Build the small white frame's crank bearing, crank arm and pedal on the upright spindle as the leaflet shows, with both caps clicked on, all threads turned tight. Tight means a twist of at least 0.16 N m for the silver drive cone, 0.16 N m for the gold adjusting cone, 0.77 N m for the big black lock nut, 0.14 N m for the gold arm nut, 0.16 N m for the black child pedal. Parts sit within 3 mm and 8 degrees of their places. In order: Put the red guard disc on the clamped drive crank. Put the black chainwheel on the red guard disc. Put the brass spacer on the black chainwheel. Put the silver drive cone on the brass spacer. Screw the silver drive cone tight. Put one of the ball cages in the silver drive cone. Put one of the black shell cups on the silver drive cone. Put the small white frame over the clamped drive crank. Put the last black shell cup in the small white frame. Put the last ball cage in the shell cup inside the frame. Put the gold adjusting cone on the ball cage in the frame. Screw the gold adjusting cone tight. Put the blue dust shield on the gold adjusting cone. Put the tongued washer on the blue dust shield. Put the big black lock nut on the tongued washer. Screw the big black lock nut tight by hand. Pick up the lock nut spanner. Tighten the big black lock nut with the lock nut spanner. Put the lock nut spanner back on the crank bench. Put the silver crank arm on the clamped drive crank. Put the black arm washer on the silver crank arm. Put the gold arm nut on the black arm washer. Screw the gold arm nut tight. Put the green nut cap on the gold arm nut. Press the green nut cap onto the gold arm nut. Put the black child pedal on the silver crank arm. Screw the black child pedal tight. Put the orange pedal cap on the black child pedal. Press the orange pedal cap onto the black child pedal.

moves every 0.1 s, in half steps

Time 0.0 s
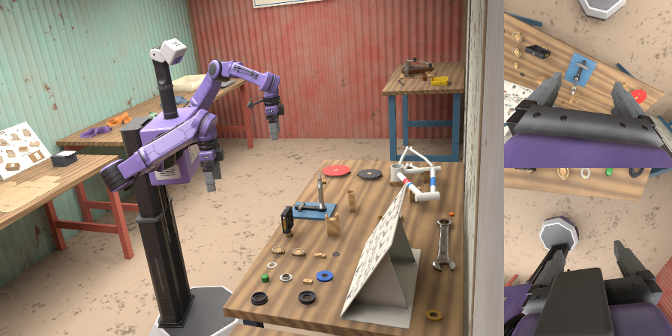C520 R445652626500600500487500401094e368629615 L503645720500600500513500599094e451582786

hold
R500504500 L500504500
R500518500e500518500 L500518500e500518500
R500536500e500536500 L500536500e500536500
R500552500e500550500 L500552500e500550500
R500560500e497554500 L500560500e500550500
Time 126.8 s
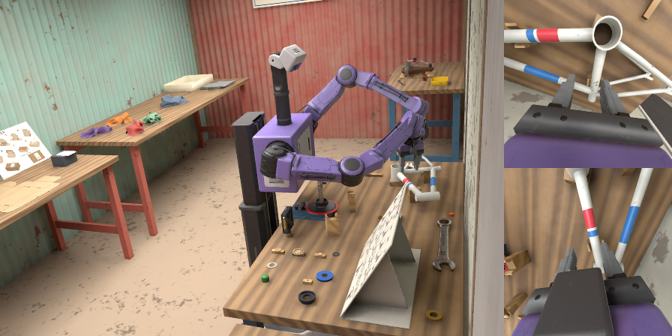C520 R636696712500598521600500502048e568668659 L657696749499600499512501599048e594608793

B505501519
R497498498 B502501509
R498498496 L498498496
hold
hold
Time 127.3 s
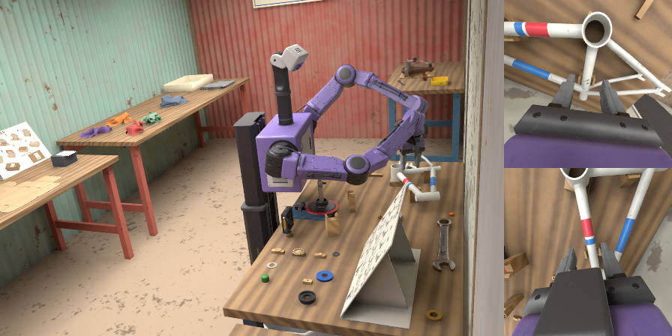C520 R638696716499598521600500505048e572668660 L658696753499600500509500600048e593608795

hold
hold
hold
hold
R502520501 L502520501 B500500500
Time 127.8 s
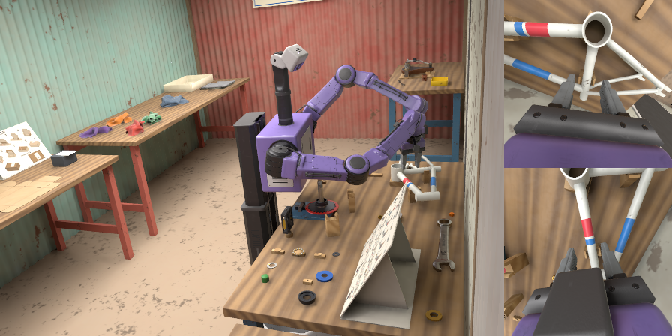C520 R638696716499598521600500505048e572668660 L658696753499600500509500600048e593608795

R503540502 L502540504
R503554502499498502500 L504554505
R504550501e494530508 L505552504501498498500
R502534501498498499500e496522505 L502534501
hold
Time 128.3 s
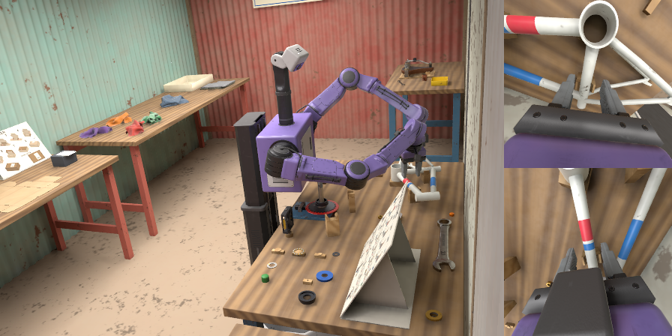C520 R639706716499598521600500506048e571674661 L659706754500600500508500600048e596611793

hold
hold
hold
R501526498 L500526500
R501550498 L501550498
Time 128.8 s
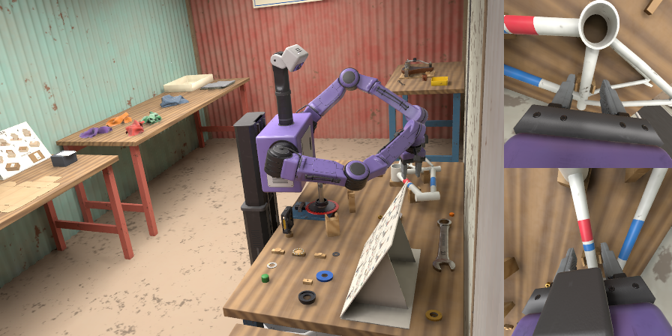C520 R639708716499598521600500506048e571674661 L658708754500600500508500600048e596611793

R501564498e492534504 L501562498
R501558498e491534506 L503556500
R500550500502500501500 L500550500
R499542502 L499544502
R499528502 L499528502
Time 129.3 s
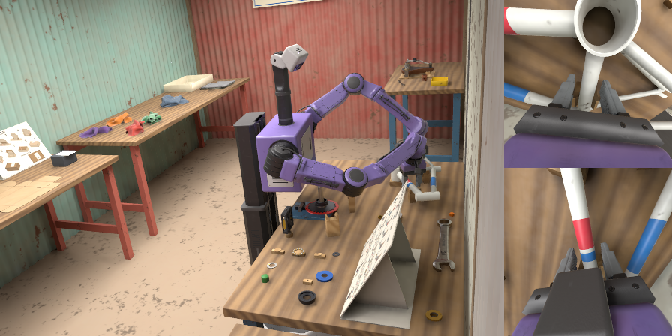C520 R639721716498598521600500507048e569681662 L658721753500600500508500600048e600617791

R500512500 L500514500
L500502500
hold
R500500500500500500460 L500498500500500500460
R500500500500500500460 L500500500499500502460
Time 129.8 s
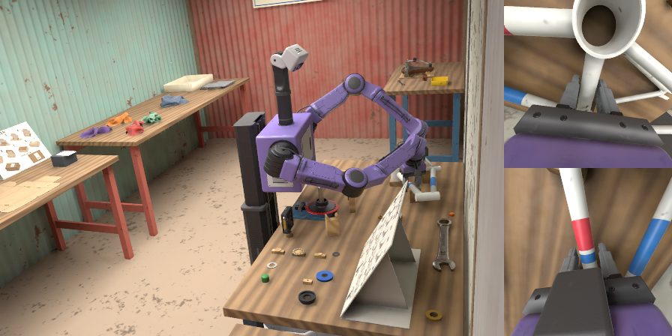C520 R639721716498598521600500506026e569681662 L658721753500600500508500600025e601618790

R500500500500500500460 L500500500499500502467
hold
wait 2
R500478500 L500478500
R500458500 L500458500
R498438499e510474497 L498438499
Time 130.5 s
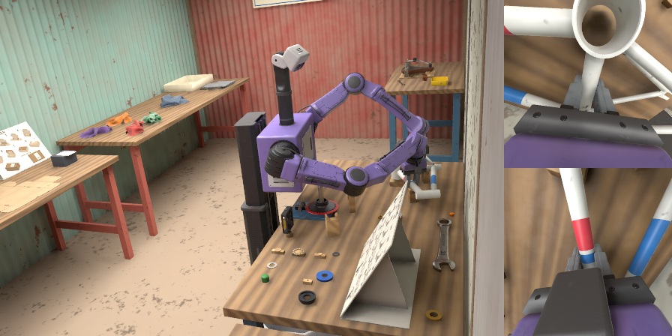C520 R640719716497598521600501507026e570680661 L659719753499600500508500600026e600617791

R492434497e506476492 L491434496
R475434483500498497500e499484472 L473432487500498497500
R459438468e490490447 L453438472498496499500e466456504
R441444452500494500500 L432444458500494500500e460450497
R428448443500492500500 L416448448500492500500e454452490
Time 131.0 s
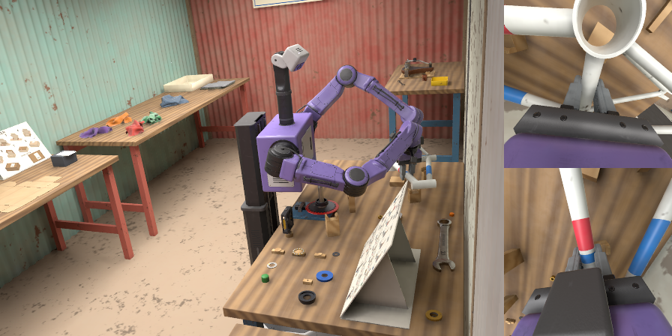C520 R632704710497598521600501509026e569677653 L650705748500600500505500600026e593607792

R421450439500492500500 L409448445500492500500
R419452441500492500500 L407450447500494500500
R419452441500492500500 L409450445499494502500
R421452439500492500500e455478420 L409452445499492502500
R421452439500492500500 L409450445499492502500
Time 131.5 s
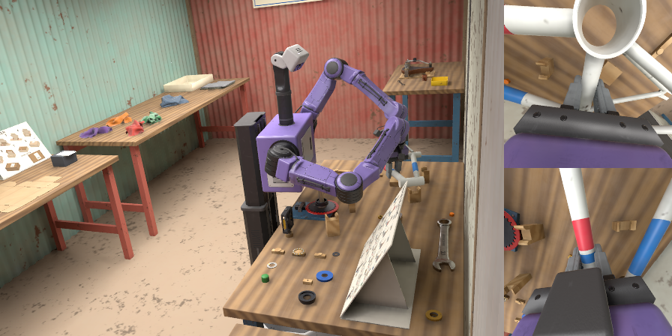C520 R613694696496598521599501516026e560673633 L629694735500600500498500600026e580596787

R421450439500492500500 L409450445499492502500
R419450441498492499500 L409450445499494502500
R419450441498492499500 L407450447497494500500
R421452442500492500500e431454435 L407450447500494500500e449476491
R421452442500492500500 L407450447500492500500e468486503
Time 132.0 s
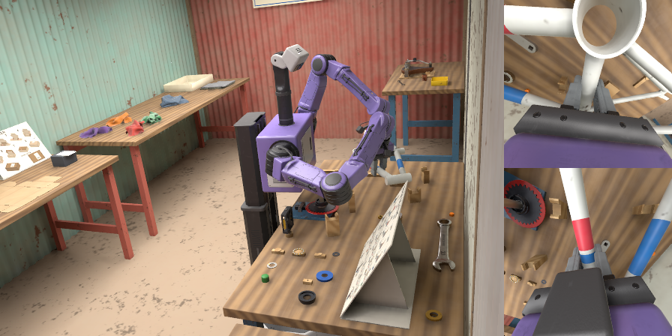C520 R595684682495598521597500523026e546665617 L608683722500600500491500600026e566589783

R423454443500494500500 L412454448499494502500e491494516
R427456447498494499500 L419456451497494500500e507500520
R443464459 L435464463e517504518
R461474472500496500500 L457472474499498502500e519506515
R481486485e474484488 L477484487e516506509
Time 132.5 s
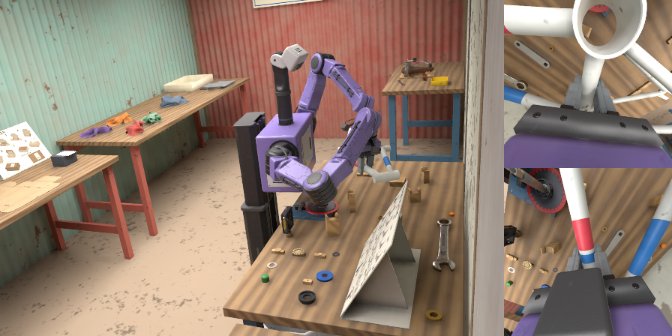C520 R582676672494598520596501528026e532658608 L593676713500600501486499599026e565589786

Le510504507
L500496500497500500500
L499496502
hold
B499500499
